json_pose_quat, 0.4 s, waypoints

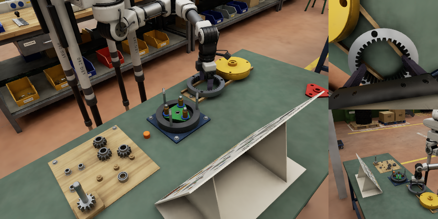R 565 231 26, 0 -1 -100, 86 -51 0, 100. Base. Camera 1132 -438 591, -62 46 -63, 64 76 -8
{"arm": {"position": [0.565, 0.231, 0.026], "rotation": [0.002, 0.868, 0.496, -0.003], "gripper": 0.100}, "base": [0.000, 0.000, 0.000]}

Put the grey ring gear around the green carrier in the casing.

{"arm": {"position": [0.573, 0.205, 0.099], "rotation": [0.001, 0.868, 0.496, -0.003], "gripper": 0.110}}
